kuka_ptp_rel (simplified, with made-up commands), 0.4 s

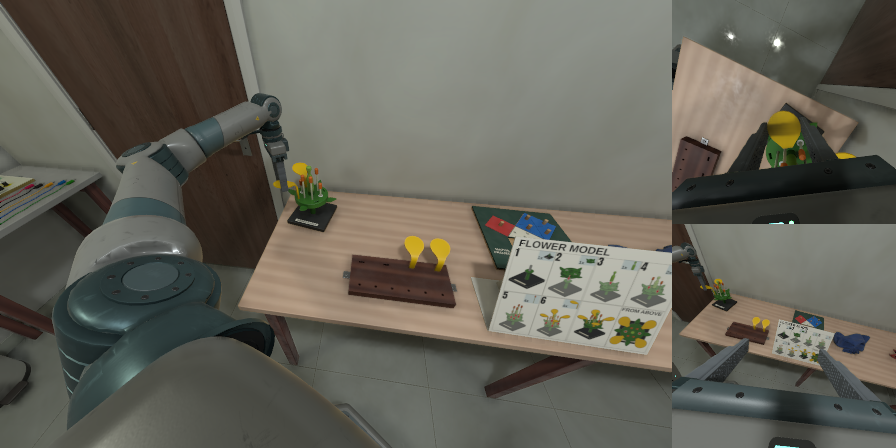R joints 30 100 35 123 -50 84 14, 351 -358 1480, 63 46 -62, 60 -80 2, 128. L joints 62 75 -53 80 -96 100 158, 532 653 1043, -2 -4 -100, 42 91 -5, 58. Torso joints 786. Base. Head 39 44. Camera 116 52 1515, 56 45 -70, 63 -77 0

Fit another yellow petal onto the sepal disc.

R: PTP_REL {A1 0.11, A2 -0.08, A3 0.04, A4 0.00, A5 0.02, A6 0.13, A7 0.05}
L: PTP_REL {A1 -1.35, A2 2.02, A3 -0.37, A4 7.14, A5 -2.78, A6 -2.65, A7 4.79}
L: GRIP(56.2)
